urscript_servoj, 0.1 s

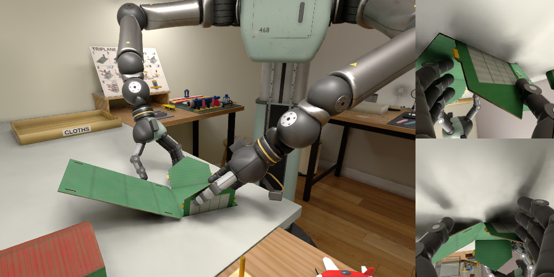R joints 82 54 -116 94 -31 6 -21, 561 -220 832, 22 46 -86, -87 48 4, 84, tips 0 -52 144, 23 51 147, 0 50 146, -23 51 147. L joints 70 23 -100 70 -29 14 -48, 624 -43 843, 14 -70 -70, 98 -1 20, 85, tips 0 52 145, 23 -49 146, 0 -50 147, -23 -50 147. Torso joints 781. Base. Camera 1074 144 1139, -87 -38 -33, -41 91 1
servoj([1.4333, 0.9396, -2.0160, 1.6492, -0.5380, 0.1099, -0.3633]) # right
rq_move(85) # right
set_thumb([0.000, -0.052, 0.144]) # right
set_index([0.023, 0.051, 0.147]) # right
set_middle([0.000, 0.050, 0.146]) # right
set_ring([-0.023, 0.051, 0.147]) # right
servoj([1.2257, 0.4094, -1.7427, 1.2301, -0.5007, 0.2411, -0.8401]) # left
rq_move(84) # left
set_thumb([0.000, 0.052, 0.145]) # left
set_index([0.023, -0.049, 0.146]) # left
set_middle([0.000, -0.050, 0.147]) # left
set_ring([-0.023, -0.050, 0.147]) # left
set_torso([0.781])
set_base([0.000, 0.000, 0.0000])

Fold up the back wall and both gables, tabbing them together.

servoj([1.4223, 0.9409, -2.0087, 1.6227, -0.5249, 0.1482, -0.3626]) # right
rq_move(83) # right
set_ring([-0.023, 0.050, 0.147]) # right
servoj([1.2463, 0.3399, -1.7947, 1.1074, -0.5211, 0.3784, -0.9474]) # left
set_index([0.023, -0.050, 0.147]) # left
set_base([0.000, 0.000, -0.0002])
